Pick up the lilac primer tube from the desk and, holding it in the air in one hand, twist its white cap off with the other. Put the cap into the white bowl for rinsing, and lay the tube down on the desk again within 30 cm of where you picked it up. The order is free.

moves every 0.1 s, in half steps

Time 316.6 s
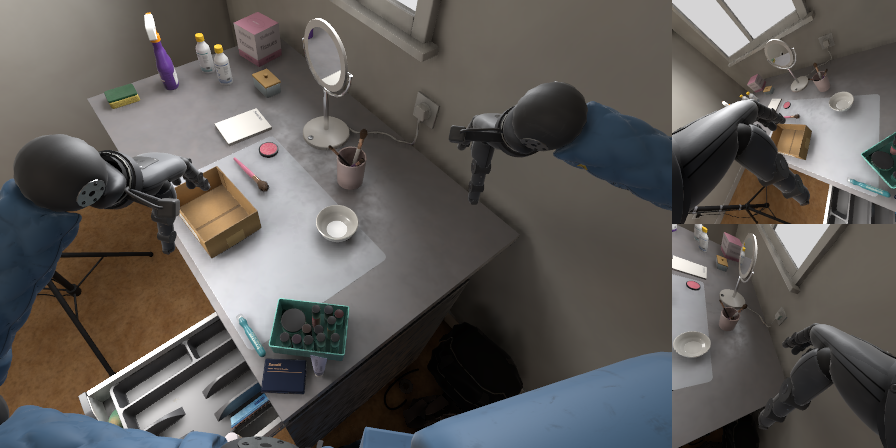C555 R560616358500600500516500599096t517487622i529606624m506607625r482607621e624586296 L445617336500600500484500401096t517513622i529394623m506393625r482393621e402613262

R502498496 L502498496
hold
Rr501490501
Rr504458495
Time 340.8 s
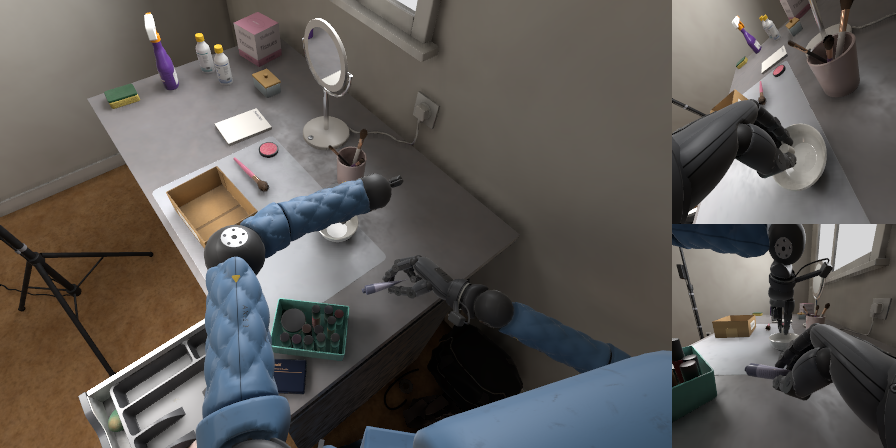C555 R537698346427569507475464590008t516533624i525558625m506556624r487542559e643674278 L507694391500600500570500429010t518469624i524442626m506442625r487458559e463631325

R500502498e498502502
Re500498504
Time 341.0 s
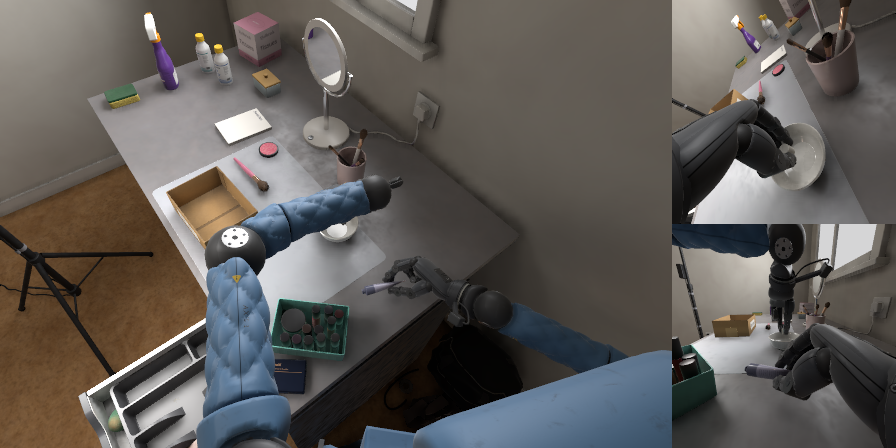C555 R537698346427569507475464590008t516533624i525558625m506556624r487542559e642675278 L507694391500600500570500429010t518469624i524442626m506442625r487458559e463632325

hold
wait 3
R500496500
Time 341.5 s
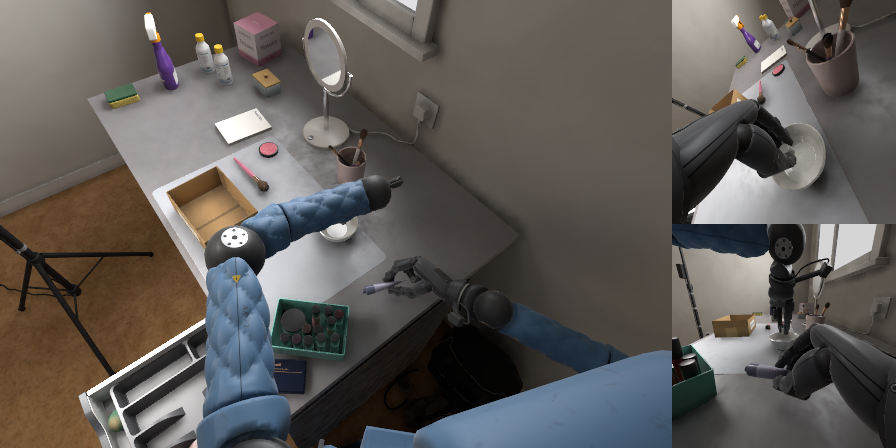C555 R537698346428569507475464590008t516533624i525558625m506556624r487542559e642675278 L507694391500600500570500429010t518469624i524442626m506442625r487458559e463632325

hold
hold
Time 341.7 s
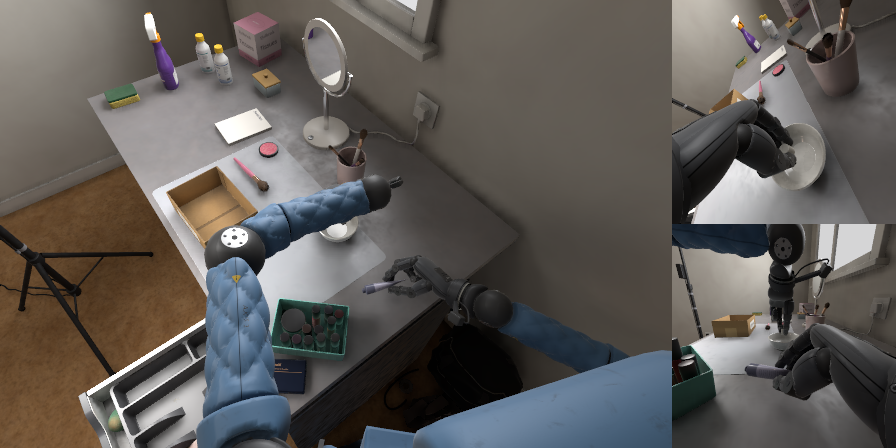C555 R537698347428569507475464590008t516533624i525558625m506556624r487542559e642675278 L507694391500600500570500429010t518469624i524442626m506442625r487458559e463631325

hold
R498510496500500502500 L500514496
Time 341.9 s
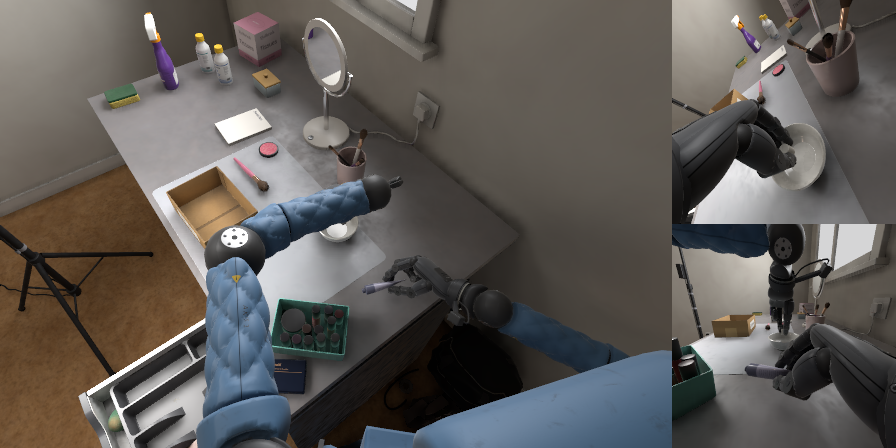C555 R537698347427568507475464590008t516533624i525558625m506556624r487542559e642675278 L507694391500600500570500429010t518469624i524442626m506442625r487458559e463632325

R498524494e489520485 L498532496
R498530496500500502500e487524485 L498538496
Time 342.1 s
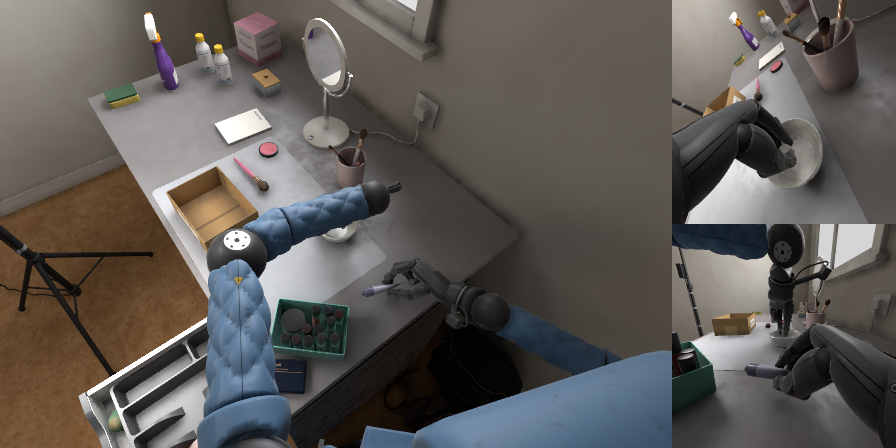C555 R536701346427568507475464590008t516533624i525558625m506556624r487542559e641677276 L507699391500600500570500429010t518469624i524442626m506442625r487458559e463633325

R498526496e489518489 L500532498t500494499
R500522496e491514491 L500528498
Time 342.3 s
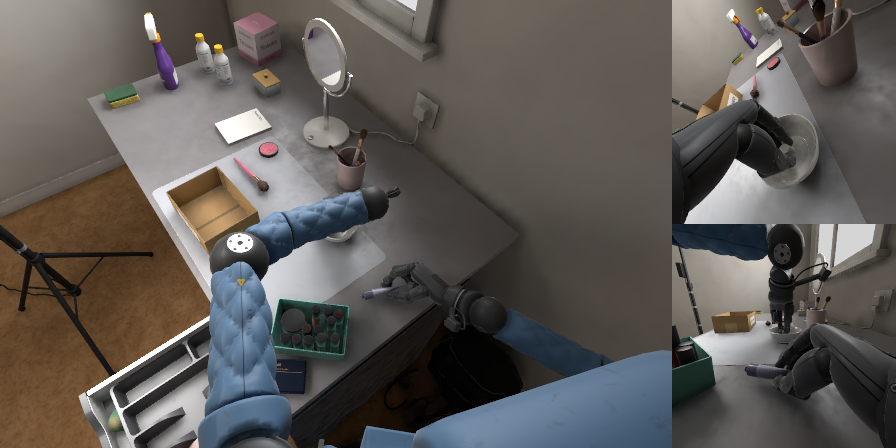C555 R536705346427568507475464590008t516533624i525558625m506556624r487542559e640679275 L507703391500600500570500429010t517469624i524442626m506442625r487458559e464636325

R500516498e492510493 L498520498
R500508498 L500510496
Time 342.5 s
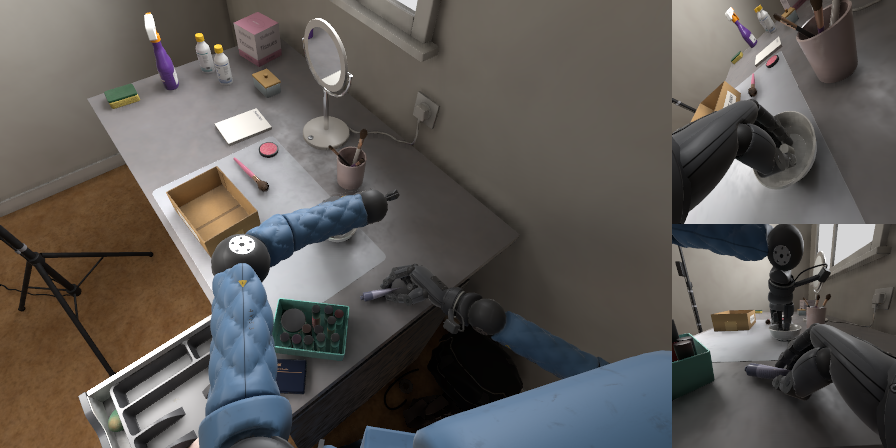C555 R536706346426567507475464590008t516533624i525558625m506556624r487542559e639681274 L507705391500600500570500429010t517469624i524442625m506442625r487458559e464637325

R500500498
hold
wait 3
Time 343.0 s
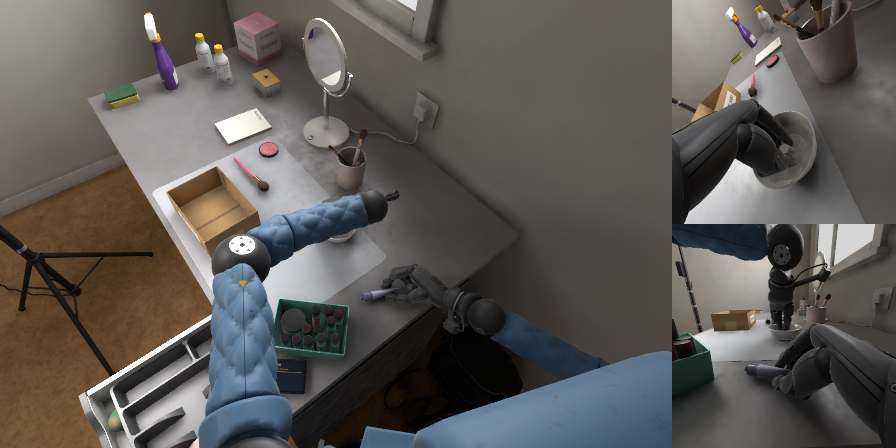C555 R536706346426567507475464590007t517534624i525558625m506556624r487542559e639681274 L507705391500600500570500429010t517469624i524442625m506442625r487458559e464637325

hold
R500500498
hold
Rt500506499i500498499m500497499
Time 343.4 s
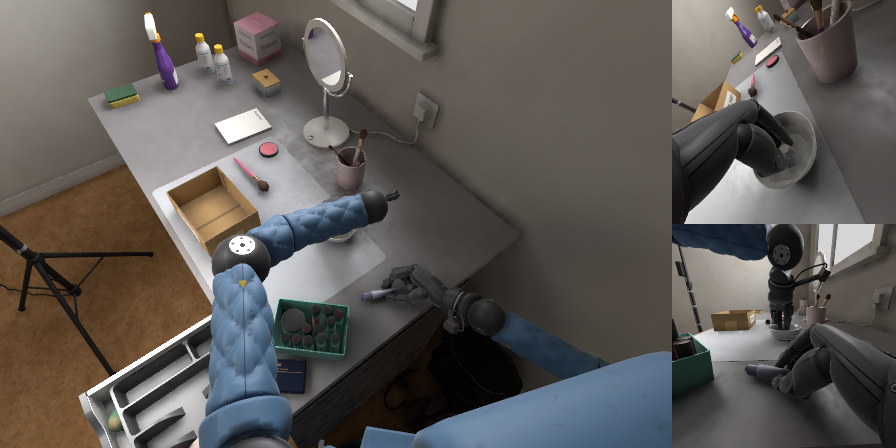C555 R536707346426567507475464590007t517534624i525559625m506556624r487542559e639681274 L507705391500600500570500429010t517469624i524442625m506442625r487458559e464637325

Ri500497499r500499501
hold
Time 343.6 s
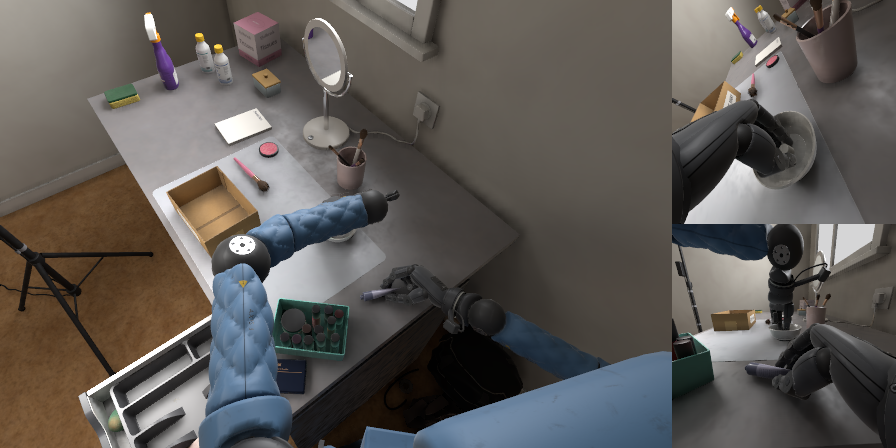C555 R536707346426567507475464590008t517534624i525559625m506557625r487542559e639681274 L507705391500600500570500429010t517469624i524442625m506442625r487458559e464637325

Rt500503499i500498499m500498499 Lt500497499i500503499m500501500
Rt500500499i500499500m500499500r500501499 Lt499500500i500501500m500501500
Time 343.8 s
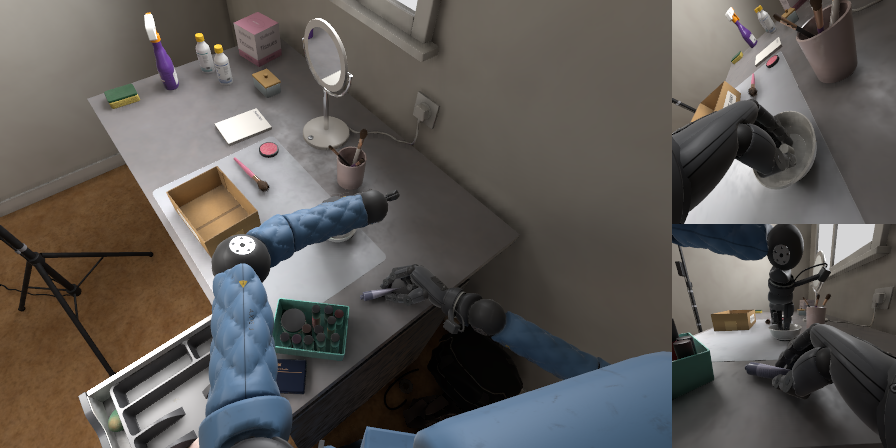C555 R536707346426567507475464590008t517534624i525559625m506557625r487541560e639681274 L507705391500600500570500429010t517469624i524442625m506442625r487458559e464637325

Rt500499500i500501500m500501500 Lt500501500i500499500m500499500
Rt500498500i500501500m500502500 Lt500502500i500498500m500498500
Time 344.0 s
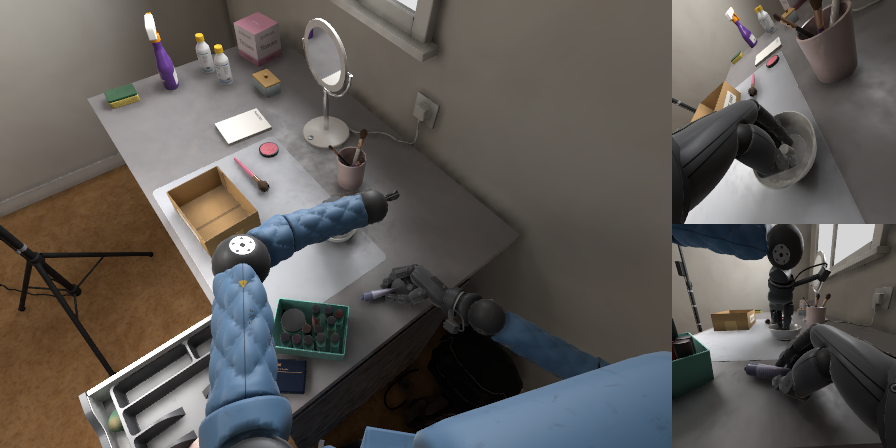C555 R536707346427568507475464590009t518534624i525560625m506557625r487542559e639681274 L507705391500600500570500429012t516470624i525441626m506442625r487458559e464637325

Rt499497500i500502499m500502499 Lt500502500i500497500m500497500
Rt499496500i500503499m500503499 Lt500503500i500497500m500496500
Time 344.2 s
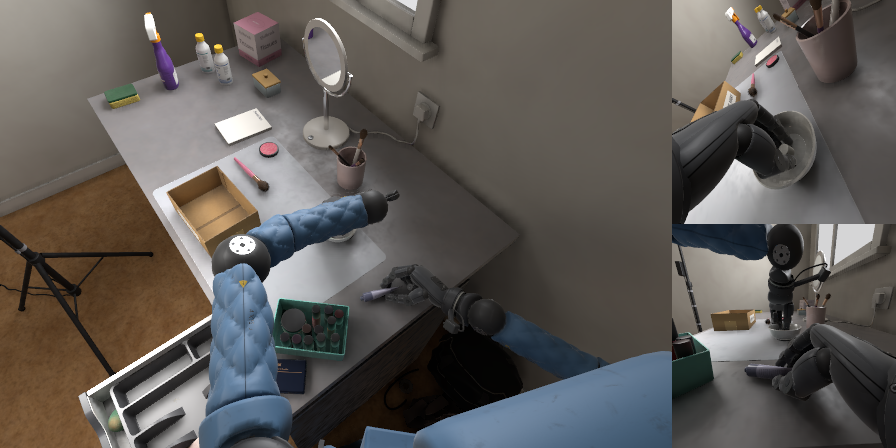C555 R536707346427568507475464590010t518533624i525561625m506559625r487542559e639681274 L507705391500600500570500429014t516471624i525441625m506441625r487458559e464637325

Rt499489500i501508500m500509500r500499503 Lt500505500i501490500m500492500r500501503
Rt499483500i501511500m500514500r500499505 Li501489499m500494500r500501505
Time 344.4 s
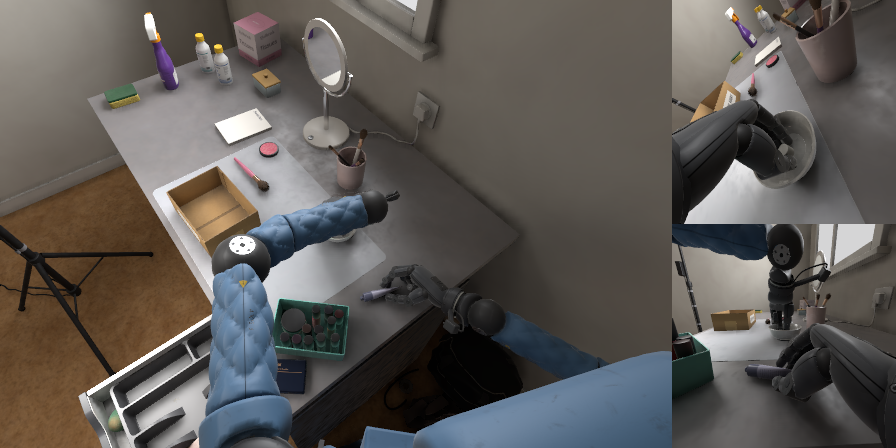C555 R536707346427567507475464590015t518532623i525564624m506562624r487542560e639681274 L507705391500600500570500429019t516473624i525438625m506437625r487458560e464637325

Rt499481500r500499505 Lr500501505
Rt498483500m500506500r500499504 Lt501502499i501495499r500501504
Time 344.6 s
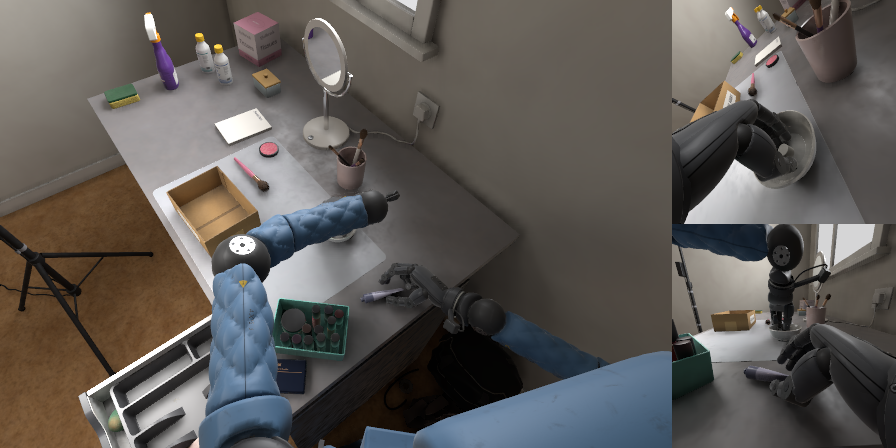C555 R536706346426567507475464590031t519524623i526571624m506571624r487541564e639681274 L507705391500600500570500429026t516475624i526431624m506434625r487459563e464637325

R500502496500500500500t497486500r500499503 L500500498500500502500i500501500r500501503
Rt496488500 Li500504501
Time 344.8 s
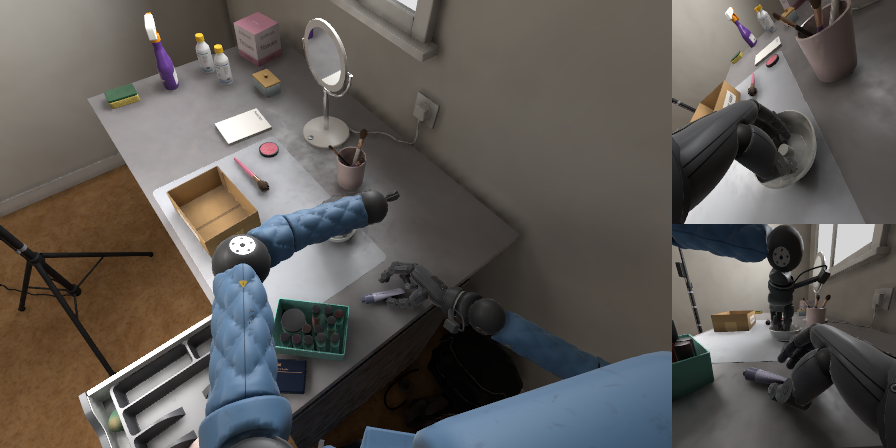C555 R536706346426567507475464590035t519521622i526573624m506573624r487541565e639681274 L507705391500600500570500429028t517475623i526429624m506434625r487459565e465637325

R500496496 L500490498t500498500i500503500
R502482496t496490501 L500476498t500498500i500499500m500501500
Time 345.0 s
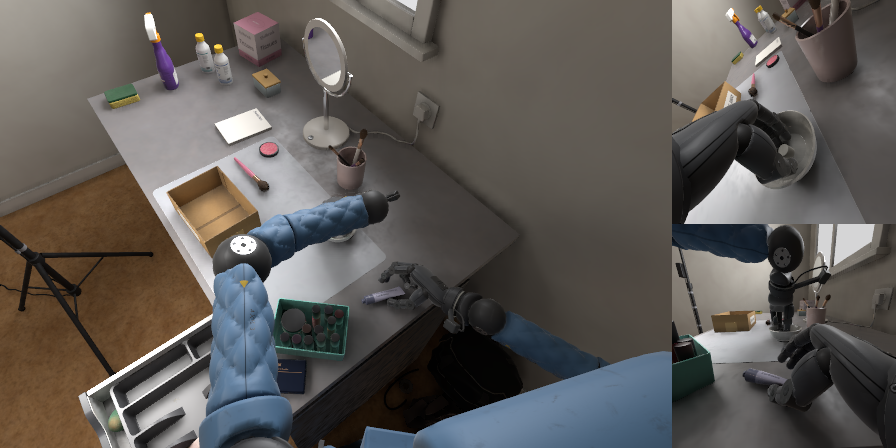C555 R536706346426567507475464590039t518518622i526573624m506573624r487540566e639681274 L507705391499600500570500429027t517476623i525432625m506434625r487460566e465637325

R506460496t496492501 L500452498t500494499i500500499m500502499r500500498
R512434497t498499501 L500432498r500500497
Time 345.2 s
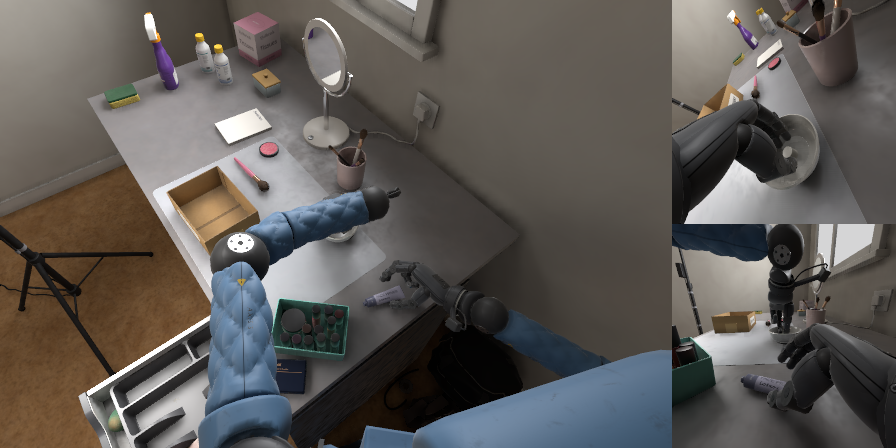C555 R537702346427568507475464590046t515511623i526573624m506573624r487540567e641680274 L507700391499600500570500429024t517474623i526431624m506434624r487460566e464635325

R520418495t501508500 L500420498t500501501i500499500m500499500r500500501
R529416494t502510500 L500414498t500500501i500501500m500501500r500500501e498456502
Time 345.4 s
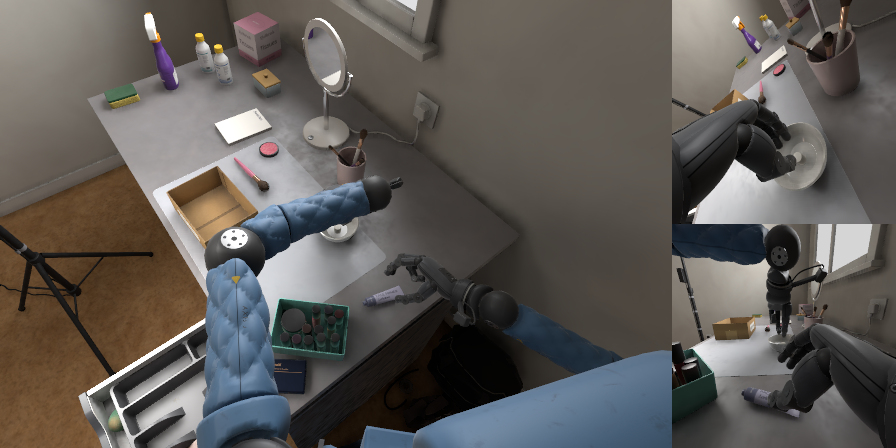C555 R539694346426567507475464590044t515512623i526573624m506573624r487540567e644676275 L507692391500600500570500429022t517471623i525432624m506435624r487460564e463631325

R533416494 L500410500t500499500r500499499
R533422494 L500412498t500497499i500503500r500500497
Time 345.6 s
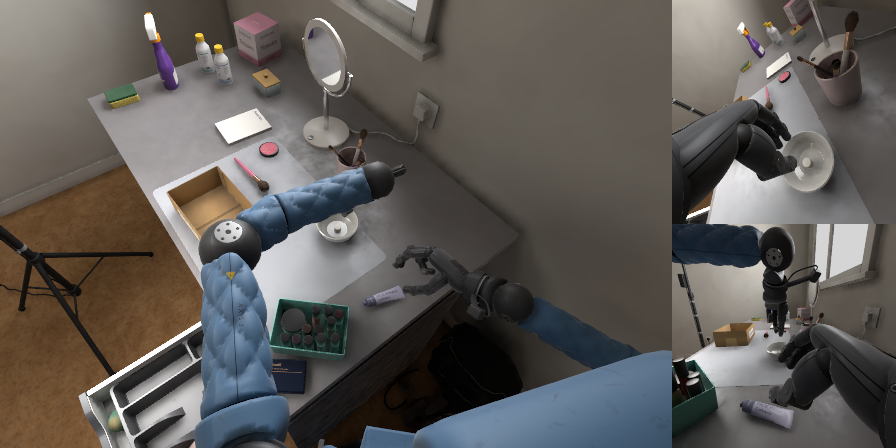C555 R543684345426567507476464590038t516519623i526573624m506573624r487540567e648672276 L507682391500600500570501429022t517472623i525432624m506435624r487460565e462626325

R526436496 L500428498t500501500i500499500m500498500r500500502
R518454497 L500448498i500501501
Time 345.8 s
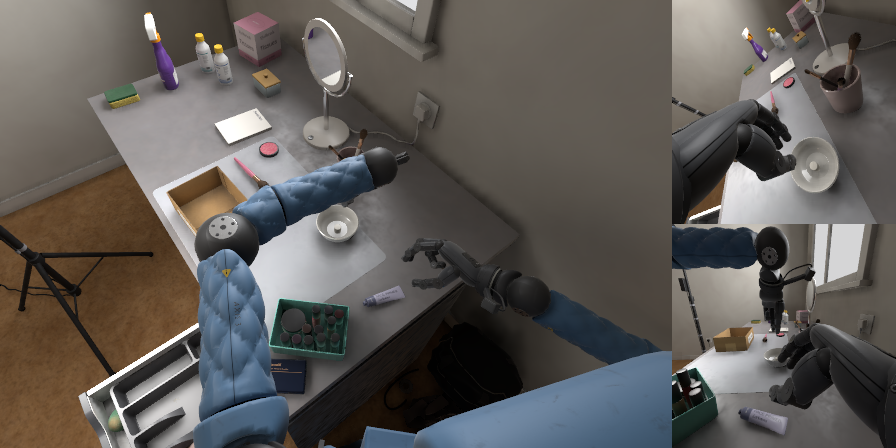C555 R546677345426567507475464590037t517520623i526573624m506573624r487540567e651667277 L507674391500600500570500429020t517471623i525433624m506436624r487460564e462622325

R510472497 L500470498m500498501r500500503
Li500501500
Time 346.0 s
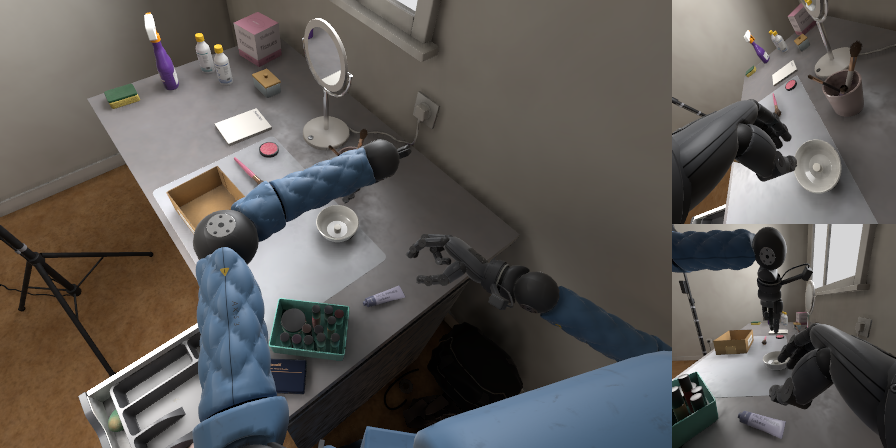C555 R547674345426567507475464590037t517520623i526573624m506573624r487540567e653666277 L507671391499600500570500429023t517473623i525433625m506434624r487460567e462621325

R500496498
hold
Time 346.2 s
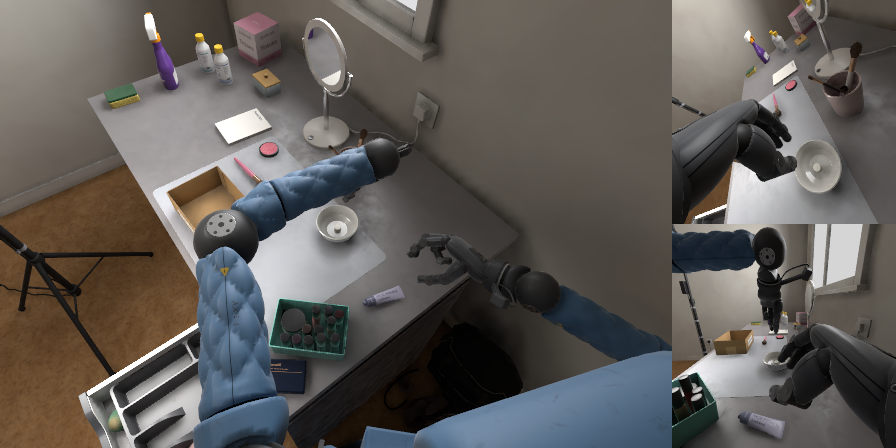C555 R547674345426567507475464590037t517520623i526573624m506573624r487540567e653665277 L507670391499600500570500429023t517473623i525433625m506433625r487460567e462621325

hold
hold
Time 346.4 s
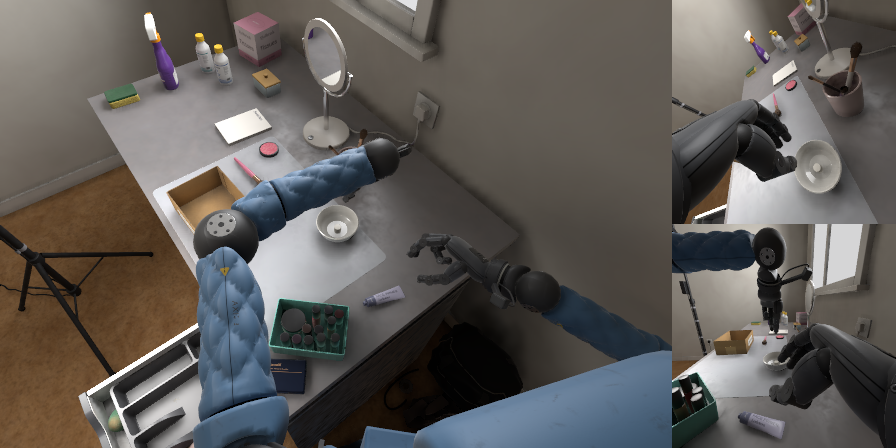C555 R547674345426567507475464590037t517520623i526573624m506573624r487540567e653665277 L507670391499600500570500429023t517473623i525433624m506433625r487460567e462621325

L500496498
hold
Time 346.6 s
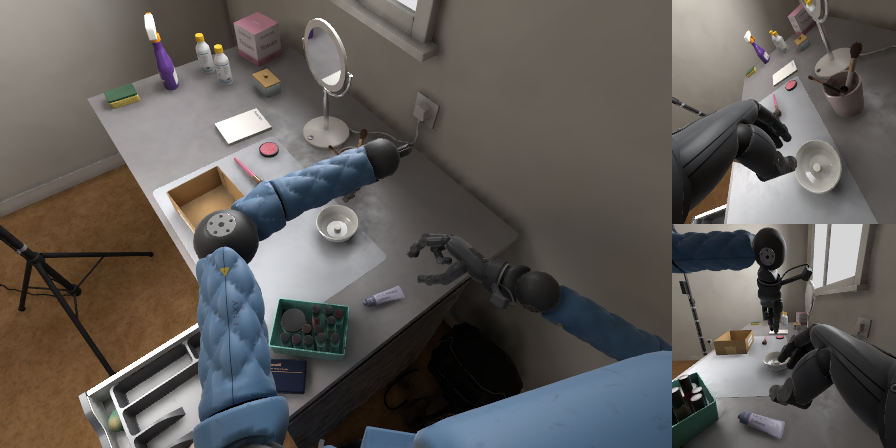C555 R548674345426567507475464590037t517520623i526573624m506573624r487540567e653665277 L507670391499600500570500429023t517473623i525433624m506433625r487460567e462621325

hold
hold
